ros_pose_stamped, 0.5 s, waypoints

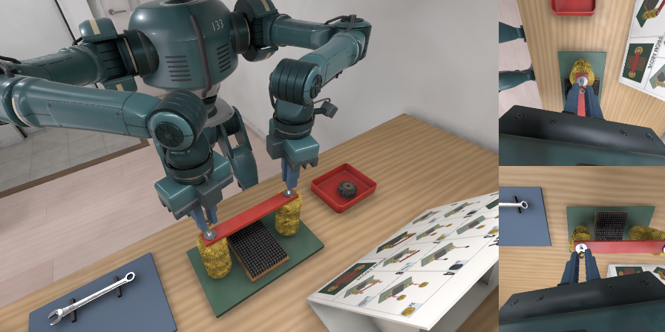R 512 -159 198, 1 0 -100, -27 96 0, 12. L 504 28 198, 0 0 -100, 99 -17 0, 12. Base. Camera 804 -205 571, -68 32 -66, 48 88 -6
right_pose: {position: {x: 0.5120, y: -0.1594, z: 0.1976}, orientation: {x: -0.138, y: 0.990, z: -0.002, w: 0.003}}
right_gripper: {position: 0.0123}
left_pose: {position: {x: 0.5037, y: 0.0279, z: 0.1983}, orientation: {x: -0.764, y: -0.646, z: 0.000, w: 0.002}}
left_gripper: {position: 0.0123}
base: {forward: 0.0000, left: 0.0000, turn_left: 0.000}

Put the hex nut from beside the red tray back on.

right_pose: {position: {x: 0.5120, y: -0.1600, z: 0.1931}, orientation: {x: -0.137, y: 0.991, z: -0.002, w: 0.004}}
right_gripper: {position: 0.0005}
left_pose: {position: {x: 0.5036, y: 0.0278, z: 0.1940}, orientation: {x: -0.764, y: -0.646, z: 0.000, w: 0.003}}
left_gripper: {position: 0.0000}
